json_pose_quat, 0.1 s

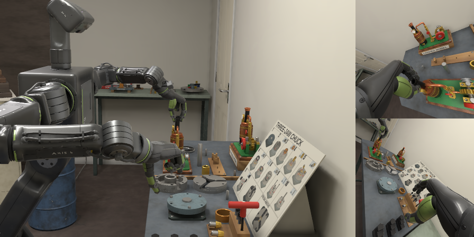R 362 -335 201, 28 30 -91, 61 68 41, 66, tips 15 6 124, 24 87 125, 7 87 125, -10 40 66, -21 39 59. L 407 408 192, 3 3 -100, -86 -50 -4, 11, tips 15 -33 124, 23 -61 125, 6 -58 126, -10 -43 56, -22 -42 51. Base. Camera 354 -1243 546, 3 98 -21, 100 -3 3
{"right": {"position": [0.362, -0.335, 0.201], "rotation": [0.077, 0.350, 0.913, 0.196], "gripper": 0.066, "thumb": [0.015, 0.006, 0.124], "index": [0.024, 0.087, 0.125], "middle": [0.007, 0.087, 0.125], "ring": [-0.010, 0.040, 0.066], "little": [-0.021, 0.039, 0.059]}, "left": {"position": [0.407, 0.408, 0.192], "rotation": [0.022, -0.866, 0.499, -0.003], "gripper": 0.011, "thumb": [0.015, -0.033, 0.124], "index": [0.023, -0.061, 0.125], "middle": [0.006, -0.058, 0.126], "ring": [-0.010, -0.043, 0.056], "little": [-0.022, -0.042, 0.051]}, "base": [0.000, 0.000, 0.000]}

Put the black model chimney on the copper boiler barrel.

{"right": {"index": [0.024, 0.088, 0.125], "little": [-0.022, 0.039, 0.059]}, "left": {"position": [0.407, 0.408, 0.190], "gripper": 0.000, "thumb": [0.015, -0.042, 0.122], "index": [0.023, -0.058, 0.124], "middle": [0.006, -0.054, 0.124], "ring": [-0.011, -0.042, 0.056], "little": [-0.021, -0.041, 0.051]}}
